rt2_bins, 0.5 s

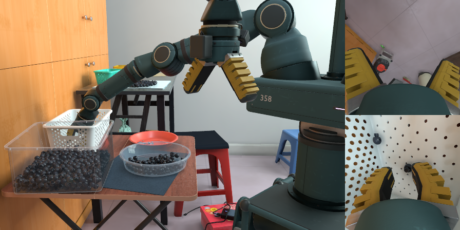R 421 -824 567, 17 -46 -87, -66 61 -45, 32. L 525 -8 858, 0 0 -100, 0 100 0, 87. Camera 958 353 953, -65 -72 -22, -74 67 0

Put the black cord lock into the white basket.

0 127 133 148 128 128 128 168 128 128 128 128 128 128 1
